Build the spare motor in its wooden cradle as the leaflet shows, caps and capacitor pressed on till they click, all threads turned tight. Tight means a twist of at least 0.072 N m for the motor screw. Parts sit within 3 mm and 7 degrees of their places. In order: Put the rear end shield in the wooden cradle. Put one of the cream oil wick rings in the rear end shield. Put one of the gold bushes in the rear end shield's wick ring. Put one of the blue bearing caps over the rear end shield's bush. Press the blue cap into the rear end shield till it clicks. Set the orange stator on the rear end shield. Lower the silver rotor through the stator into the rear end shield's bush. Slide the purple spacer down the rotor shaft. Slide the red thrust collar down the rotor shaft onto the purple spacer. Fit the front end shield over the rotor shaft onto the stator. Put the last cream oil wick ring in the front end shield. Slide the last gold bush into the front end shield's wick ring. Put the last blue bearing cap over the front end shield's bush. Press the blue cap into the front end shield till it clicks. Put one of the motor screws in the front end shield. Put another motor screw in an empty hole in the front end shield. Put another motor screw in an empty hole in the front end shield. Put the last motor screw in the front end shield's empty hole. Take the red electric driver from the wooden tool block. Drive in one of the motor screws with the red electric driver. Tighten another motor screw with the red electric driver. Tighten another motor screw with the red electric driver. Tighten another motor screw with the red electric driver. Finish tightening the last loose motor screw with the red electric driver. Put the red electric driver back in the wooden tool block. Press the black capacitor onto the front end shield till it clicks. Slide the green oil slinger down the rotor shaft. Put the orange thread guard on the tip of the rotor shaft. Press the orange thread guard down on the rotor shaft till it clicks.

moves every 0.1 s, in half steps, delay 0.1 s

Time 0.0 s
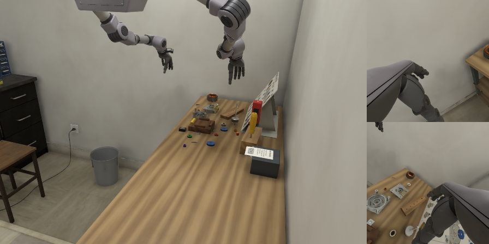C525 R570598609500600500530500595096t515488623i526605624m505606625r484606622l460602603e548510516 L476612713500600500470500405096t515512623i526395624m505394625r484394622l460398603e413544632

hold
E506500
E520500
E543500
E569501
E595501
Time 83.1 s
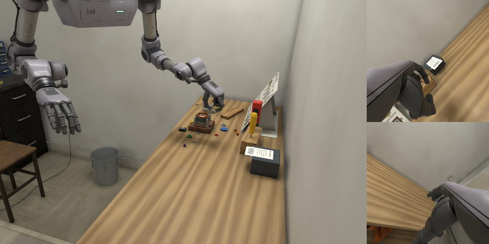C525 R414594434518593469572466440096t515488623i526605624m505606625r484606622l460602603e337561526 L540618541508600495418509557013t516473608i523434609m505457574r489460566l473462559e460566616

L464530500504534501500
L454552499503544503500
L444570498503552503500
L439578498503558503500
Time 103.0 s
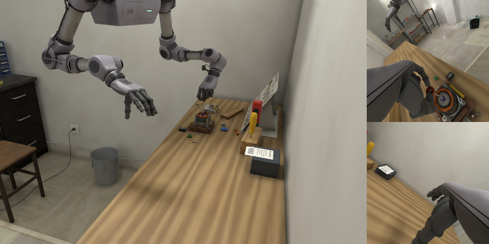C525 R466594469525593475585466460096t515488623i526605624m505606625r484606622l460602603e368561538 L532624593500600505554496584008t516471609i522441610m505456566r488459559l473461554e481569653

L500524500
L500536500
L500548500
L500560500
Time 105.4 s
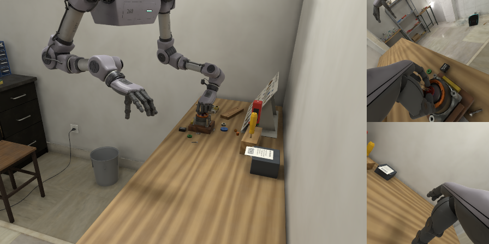C525 R466594469525593475585466460096t515488623i526605624m505606625r484606622l460602603e368561538 L532644593500600505554495584009t515472609i522441610m505456566r488459559l473461554e479573643

L500484500t500504500i500497500
L499466502t500505500i501492500m500500502r500501502l500501502
L499454502t500503500m500501505r500501504l500501504
L500452500t500500499m500500505r500501505l500501504
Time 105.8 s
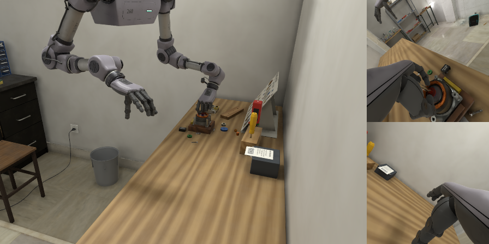C525 R466594469525593475585466460096t515488623i526605624m505606625r484606622l460602603e368561538 L532641593500600505554495584015t515476609i522437610m505456567r488459560l473461554e479572644

L503456499t500498499m500500505r500500504l500500503
L500464500m500500503r500500503l500500502
L499478502t500499500
L500492500m500500501
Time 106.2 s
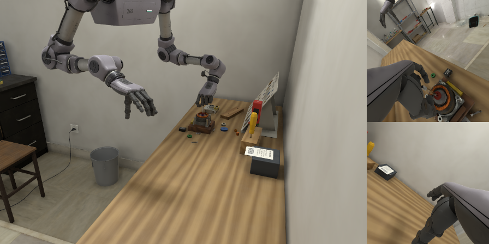C525 R466594469525593475585466460096t515488623i526605624m505606625r484606622l460602603e368561538 L532632593500600505554495584017t515476608i523432610m505456573r489460565l473462559e479571649

hold
hold
hold
Lt500502504i500496506m500500505
Lt499511512i501485514m500495523
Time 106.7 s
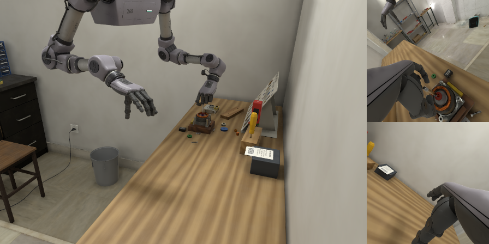C525 R466594469525593475585466460096t515488623i526605624m505606625r484606622l460602603e368561538 L532631593500600505554495584017t515476609i523432610m505456574r489460566l473462559e480571649

Lt499526515i502471514m500475542
Lt500531510i502472508m500451543
Lt501523503i502480501m500449527
Lt501512499i501491499m500464508
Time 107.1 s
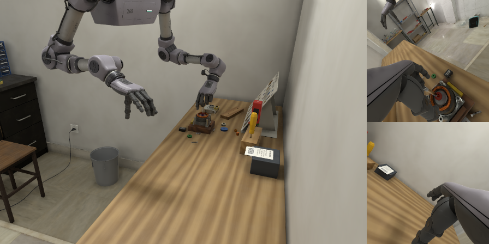C525 R466594469525593475585466460096t515488623i526605624m505606625r484606622l460602603e368561538 L532631593500600505554495584066t514499624i525403626m505433617r489460566l473462559e480571649

Lt500505499m500481500
hold
hold
hold
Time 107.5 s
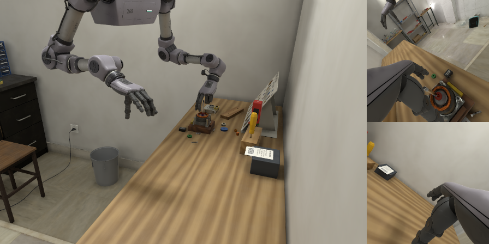C525 R466594469525593475585466460096t515488623i526605624m505606625r484606622l460602603e368561538 L532631593500600505554495584096t515512623i526394624m505395625r489460566l473462559e480571649

L503480502t500499500i500501500m500501500
L507456504500502500500m500501500
L516430513
L524422521497502501500
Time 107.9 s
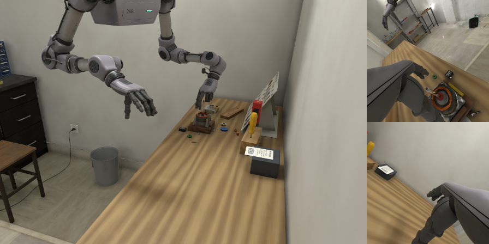C525 R466594469525593475585466460096t515488623i526605624m505606625r484606622l460602603e368561538 L533625593500600505555495583096t515511623i526396624m505395625r489460566l473462559e483568654

L547432538497502501500
L569450555497504501500
L587472565
L590492567497502501500
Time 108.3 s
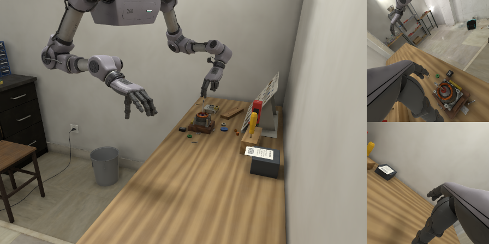C525 R465594469525593475585466460096t515488623i526605624m505606625r484606622l460602603e368561538 L541613600500600504556496582096t515511623i526395624m505395625r489460566l473462559e495558667

L585514564497502501500
L579534562
L560564547498502499500
L536590529498504499500
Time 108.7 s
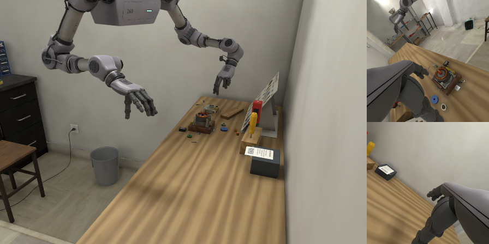C525 R466594469525593475585466460096t515488623i526605624m505606625r484606622l460602603e368561538 L561616615500600502558498582096t515511623i526395624m505395625r489460566l473462559e509551668

L516600513
L508596506500502500500
L505582503500502500500
L502568504
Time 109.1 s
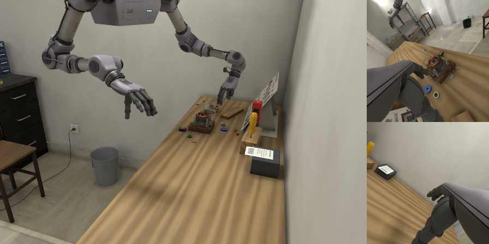C525 R466594469525593475585466460096t515488623i526605624m505606625r484606622l460602603e368561538 L564635618499600501559500581096t515511623i526395624m505395625r489460566l473462559e510561654

L501548503501502498500
L501536503
L501520498
hold
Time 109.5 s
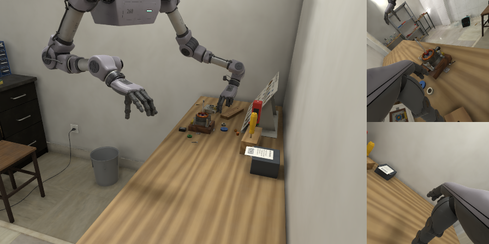C525 R465594469525593475585466460096t515488623i526605624m505606625r484606622l460602603e368561538 L565645618500600501560500580096t515511623i526395624m505395625r489460566l473462559e511563648

L500500500
hold
hold
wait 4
B500501504
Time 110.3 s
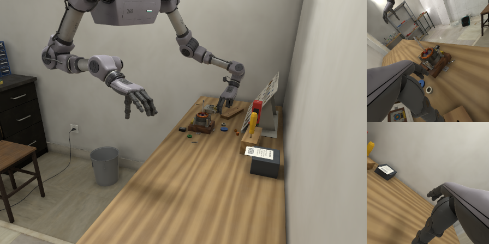C525 R466594469525593475585466460096t515488623i526605624m505606625r484606622l460602603e368561538 L565645618500600501560499580096t515511623i526395624m505395625r489460566l473462559e511563648

B499504516
B498509534
B497515551
B496518562
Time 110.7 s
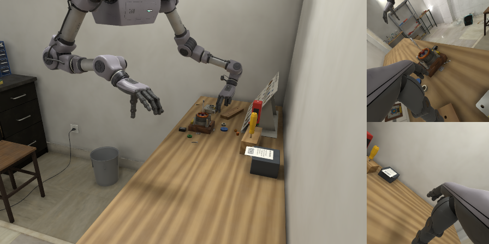C525 R475594475527593477588466467096t515488623i526605624m505606625r484606622l460602603e372561536 L562645631500600501553499585096t515511623i526395624m505395625r489460566l473462559e506563657

B496519565
B497517558
B498513545
B499508527
